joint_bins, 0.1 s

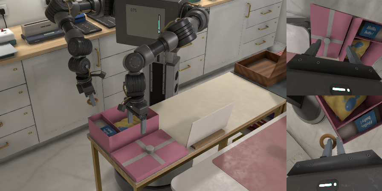R joints 106 10 -125 84 -51 29 36, 553 -90 160, -14 16 -98, 74 67 0, 15. L joints 103 8 -126 61 -65 27 -65, 652 177 170, 0 1 -100, -50 -86 -1, 81. Torso joints 770. Base. Camera 1705 664 1053, -78 -34 -54, -39 92 -1

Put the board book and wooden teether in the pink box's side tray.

127 120 124 117 129 134 117 26 128 130 127 128 129 128 126 188 128 128 128 128
